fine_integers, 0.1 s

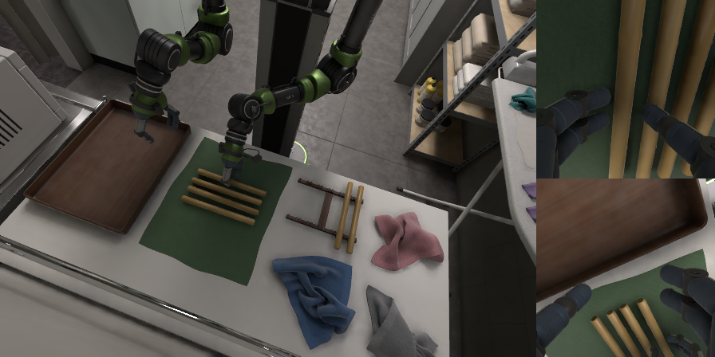R 481 -227 999, 0 0 -100, -94 35 0, 60, tips 0 -39 145, 12 38 147, -12 38 147. L 495 -5 887, 21 0 -98, 98 0 21, 27, tips 0 22 145, 12 -22 147, -12 -21 147. Base. Camera 864 177 1628, -48 -8 -87, -32 94 9
48146,-22736,99896,17964,-25744,-34,5960,0,-3894,14541,1152,3776,14655,-1151,3776,14655,49476,-491,88686,21065,21129,2269,2684,0,2246,14546,1151,-2155,14685,-1152,-2140,14655,0,0,0

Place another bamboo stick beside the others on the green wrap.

48156,-22727,99886,17963,-25743,-30,5980,0,-3922,14487,1152,3787,14647,-1151,3787,14647,50002,-437,88932,21139,21205,2121,6785,0,4693,14548,1151,-4596,14687,-1152,-4631,14658,-2,10,-3
